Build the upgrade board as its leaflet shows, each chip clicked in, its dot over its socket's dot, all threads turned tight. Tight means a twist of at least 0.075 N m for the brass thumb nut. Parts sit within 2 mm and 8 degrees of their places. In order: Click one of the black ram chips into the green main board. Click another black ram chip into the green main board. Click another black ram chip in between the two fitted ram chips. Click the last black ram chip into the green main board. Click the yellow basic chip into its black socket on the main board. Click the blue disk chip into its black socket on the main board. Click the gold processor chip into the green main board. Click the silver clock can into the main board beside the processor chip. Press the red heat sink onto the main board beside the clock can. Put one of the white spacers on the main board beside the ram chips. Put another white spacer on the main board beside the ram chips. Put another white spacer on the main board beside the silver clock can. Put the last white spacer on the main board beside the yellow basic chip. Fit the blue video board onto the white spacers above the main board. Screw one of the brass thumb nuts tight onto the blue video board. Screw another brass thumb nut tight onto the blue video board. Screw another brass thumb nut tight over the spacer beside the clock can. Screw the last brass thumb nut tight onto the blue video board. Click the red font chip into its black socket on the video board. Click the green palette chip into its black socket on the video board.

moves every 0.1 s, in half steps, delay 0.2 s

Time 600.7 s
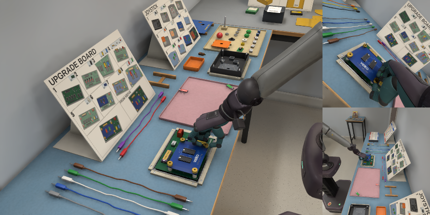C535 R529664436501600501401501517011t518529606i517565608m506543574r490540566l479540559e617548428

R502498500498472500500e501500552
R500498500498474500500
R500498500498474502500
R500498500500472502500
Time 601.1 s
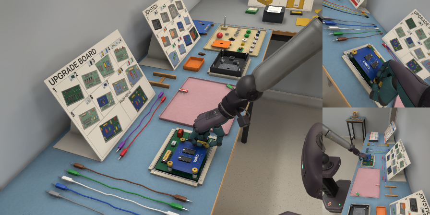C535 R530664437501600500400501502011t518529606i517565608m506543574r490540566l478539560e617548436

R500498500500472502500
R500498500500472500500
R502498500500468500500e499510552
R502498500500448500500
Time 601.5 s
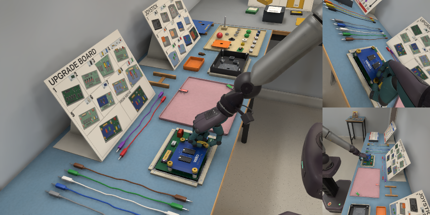C535 R529664436500600501401500485011t518529606i517565608m506543574r490540566l478539560e617548445

R500498500498426500500e490528603
R498496500498404500500t500505500i501495500
R498496500498384500500
R500496498498368500500i501495500
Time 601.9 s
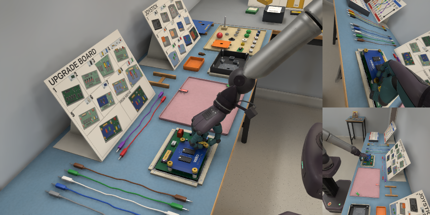C535 R529664436501600501411501454010t518529606i517565608m506543574r490540566l478539560e616552459

R500498500498360500500t500500501i500495500
R500500500498362500500t499497500i500495500
R500502500500378500500i500495500
R502502502500404500500t500501499i500499499
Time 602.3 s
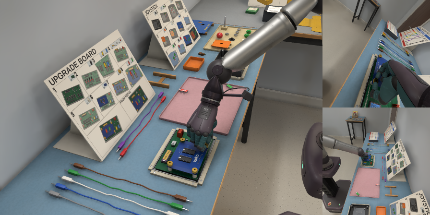C535 R529663436500600500466500406005t518531607i518559609m506543574r490540566l478539560e607563477

R504502502500440500500t501505498i501496497m500500498r500500499l501501499
Rt501508497i501494496m500500497r500500497l501500497
Ri502493496l501501497
Rm500500497r500500497
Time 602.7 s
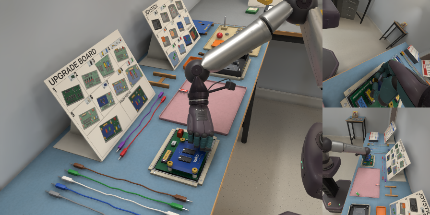C535 R528664435500600500509500400003t517533606i518559608m506543572r490540564l479539558e598571482

Rm500500497r500500497l501501498
Rm500500497l500500498
R504500502500520500500m500500497r500500497l500500498
R504500502500544500500
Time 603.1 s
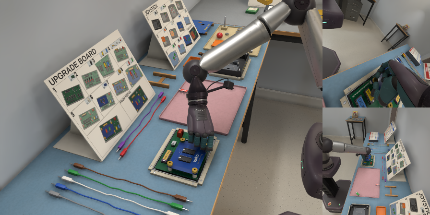C535 R528664436500600500510500400003t517534606i519559608m506543569r490540561l479540555e598571483

R504500502500580500500m500500497r500501497l500501498
R504500504500612500500
R504500504500634500500t502504498i500492496m500500497r500501498l500501498
R506502504500646500500
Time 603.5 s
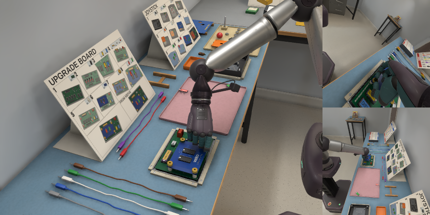C535 R528664436500600500476500403002t516534606i519559608m506543566r490540558l478541553e605566479

R506502504500640500500m500501498r500501498l500501498
R506502504502628500500
R506504504502614500500
R506502502502590502500i501493497m500501499r500502499
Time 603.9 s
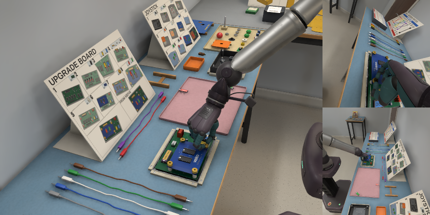C535 R529664436501600500416501446003t517533606i518559608m506544563r490541556l478542551e615553462

R506502502500564502500
R504502502500544502500
R504502500500534502500
R504502500500530502500
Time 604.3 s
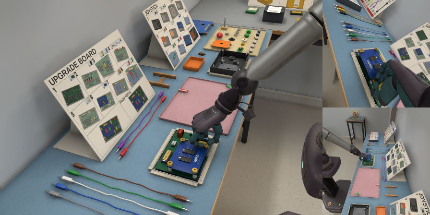C535 R529664437501600501401501486003t517533606i518559608m506545563r490543556l478542551e617549445

R504502500500530502500
R504502500500530500500
R504502500500530500500
R504502500500528500500e499500452
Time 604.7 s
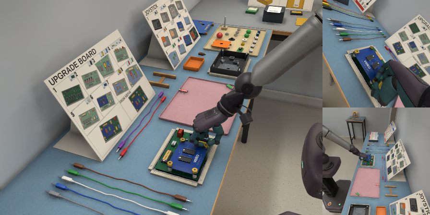C535 R529664437501600501400501500003t517533606i518559608m506545562r490543556l478542551e617548436

R504502500500528502500
R504502500500530502500
R504502500500532502500
R504502500498536500500e498506438
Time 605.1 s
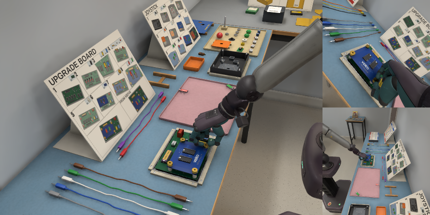C535 R529664437501600501401501515003t517534606i518559608m506545562r490543556l478542551e617548428

R504502500498538500500
R502502500500538502500e498510440
R502502500500538502500
R502502500500538502500
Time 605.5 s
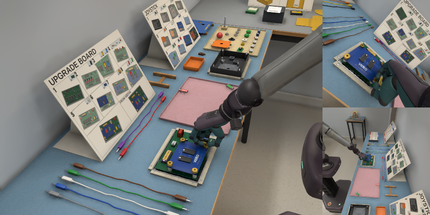C535 R530664437501600501407501536003t517534606i518559608m506545562r490543556l478542551e617549419

R502502500500540502500
R502502500500546502500e492514440
R502502500500576502500
R502500500498608502500
